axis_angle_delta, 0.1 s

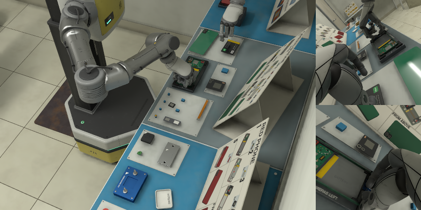R 556 -178 19, -10 5 -99, 100 -2 -10, 1, tips 18 38 123, 19 63 123, 7 47 80, -11 43 71. L 642 97 62, 0 -21 -98, 0 98 -21, 28, tips 15 -20 122, 17 -82 124, 7 -47 81, -11 -43 72. Camera 1024 -1226 1292, -31 55 -78, 91 42 -7

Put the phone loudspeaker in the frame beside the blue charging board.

right position: -0.1 -0.1 0.1; rotation: -0.25 0.97 -0.01 0.1; gripper: 0.1; thumb: 0.0 0.0 0.0; index: -0.1 0.1 0.1; middle: -0.1 0.0 0.0; ring: 0.0 0.0 0.0
left position: 0.0 0.0 0.0; gripper: 2.8; thumb: 0.1 0.0 0.0; index: 0.0 0.0 0.0; middle: 0.0 0.0 0.0; ring: 0.0 0.0 0.0
